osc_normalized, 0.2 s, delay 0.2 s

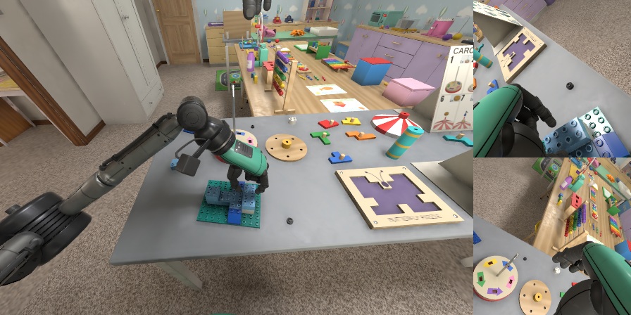R 544 15 395, 0 0 -100, 100 0 0, 96, tips 15 -12 123, 21 106 124, 4 106 125, -13 107 122, -28 104 102. L 444 5 67, -1 0 -100, 3 100 0, 20, tips 14 -22 124, 15 -69 125, 7 -45 62, -10 -43 56, -22 -42 51. Base. Head 5 28. Camera 215 8 403, 71 8 -70, 8 -100 -2

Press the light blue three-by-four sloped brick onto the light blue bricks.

[0.000, 0.000, 0.000, 0.000, 0.000, 0.000, -1.00, 0.000, 0.000, 0.000, 0.000, 0.000, 0.000, 0.000, 0.000, 0.000, 0.000, 0.000, 0.000, 0.000, 0.000, 0.000, 0.138, 0.248, 0.025, -0.001, -0.004, 0.080, -0.12, 0.000, 0.060, 0.001, 0.000, -0.064, 0.001, -0.001, 0.002, 0.022, 0.000, 0.004, 0.011, 0.001, 0.001, 0.008, 0.000, 0.000, 0.000, 0.000, 0.000]
